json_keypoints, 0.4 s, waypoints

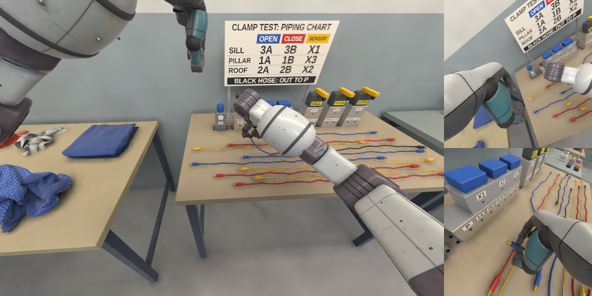R 863 -196 57, 23 24 -94, 19 -96 -20, 0, tips 25 43 133, 28 70 136, 9 56 79. L 655 22 429, 0 0 -100, -100 0 0, 13, tips 24 -34 133, 26 -81 135, 8 -55 93. Base. Head -4 40. Camera 227 -6 530, 76 -5 -64, -7 -100 0
{"right": {"points": [835.2, -224.4, 170.1, 861.2, -186.3, 58.9, 864.9, -205.5, 55.0], "thumb": [24.8, 42.6, 133.1], "index": [28.0, 69.9, 136.2], "middle": [8.8, 56.0, 79.2]}, "left": {"points": [655.1, 21.8, 549.1, 638.5, 21.9, 429.1, 671.7, 21.9, 429.1], "thumb": [24.0, -34.5, 133.3], "index": [25.9, -81.4, 135.0], "middle": [8.2, -54.8, 93.2]}, "base": [0.0, 0.0, 0.000], "head": [-0.070, 0.699]}

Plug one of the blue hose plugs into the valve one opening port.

{"right": {"points": [868.2, -236.0, 147.9, 897.6, -202.2, 36.1, 897.4, -221.8, 31.9], "thumb": [25.3, 50.2, 129.9], "index": [29.1, 61.6, 131.8], "middle": [8.8, 56.0, 78.2]}, "left": {"points": [655.4, 21.7, 549.0, 638.8, 21.8, 429.0, 672.0, 21.8, 429.0], "thumb": [23.9, -33.8, 133.5], "index": [25.7, -80.8, 135.2], "middle": [8.2, -54.9, 93.2]}}
